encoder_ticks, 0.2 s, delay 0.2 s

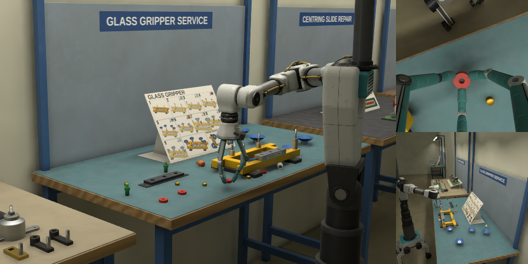R joints 82 56 -95 135 77 -85 58, 427 -175 33, 0 0 -100, 92 38 0, 25, tips 0 -19 199, 16 9 199, -16 9 199. Torso joints 381. Base. Camera -242 1658 618, 38 -90 -21, -92 -40 2
2977,2683,965,3583,2919,1085,2703,25,0,-19,199,16,9,199,-16,9,199,381,0,0,2048

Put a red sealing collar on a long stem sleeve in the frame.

3080,2808,1008,3605,3049,1032,2596,10,0,-13,197,6,4,197,-7,4,196,380,0,0,2048
